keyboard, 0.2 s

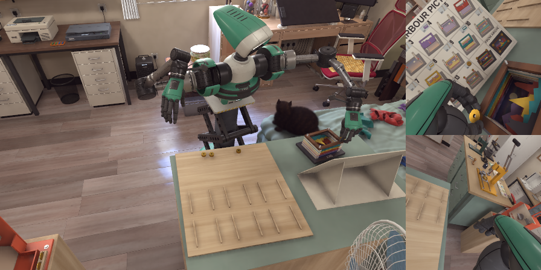R -101 616 842, 0 100 0, -27 0 -96, 96, tips 15 -12 123, 21 106 124, 4 106 125, -13 107 122, -28 104 102. L 682 824 918, 1 100 1, 16 -1 99, 16, tips 15 -32 124, 23 -63 125, 6 -64 125, -10 -42 56, -22 -41 51. Base. Camera 925, 0 66 75, 100 0 0

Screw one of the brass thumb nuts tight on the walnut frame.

L> w1 e20 x15
